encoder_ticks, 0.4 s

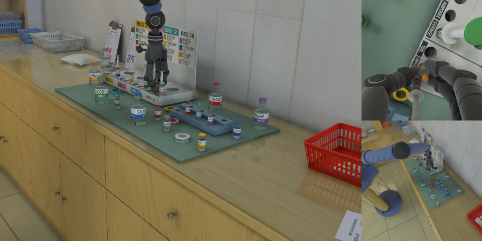R joints 10 113 -38 108 -55 12 122, 458 -800 86, 4 -1 -100, 94 -33 5, 7, tips 0 -15 176, 15 13 178, -15 15 177. Torso joints 662. Base. Camera -1157 -1157 544, 93 14 -34, 17 -99 4
2160,3334,1620,3280,1417,2184,3439,7,0,-15,176,15,13,178,-15,15,177,662,0,0,2048

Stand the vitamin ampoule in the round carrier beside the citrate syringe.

2164,3347,1645,3286,1393,2202,3452,39,0,-30,177,15,31,178,-15,32,178,662,0,0,2048
